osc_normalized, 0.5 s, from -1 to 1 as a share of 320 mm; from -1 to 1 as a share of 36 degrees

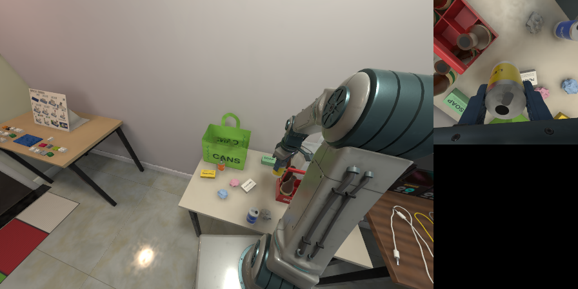R 430 -134 987, -1 0 -100, -57 82 0, 44. Base. Head 1 44. Camera 6 152 1528, 72 1 -69, 2 -100 0

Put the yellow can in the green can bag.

[0.320, 0.153, 0.076, 0.006, -0.009, 0.268, 0.26, 0.000, 0.000, 0.000, 0.000, 0.000]
